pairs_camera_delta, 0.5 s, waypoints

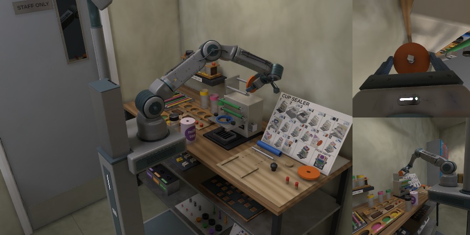R 441 -185 1876, -24 18 95, -74 60 -30, 99. Base. Camera 1785, -7 -89 -46

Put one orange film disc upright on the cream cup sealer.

position x=-45 y=-27 z=+57 rotation rx=-0.5 ry=+0.3 rz=-0.4 grip=-14 | base forward=+0 left=+0 turn_left=+0.0
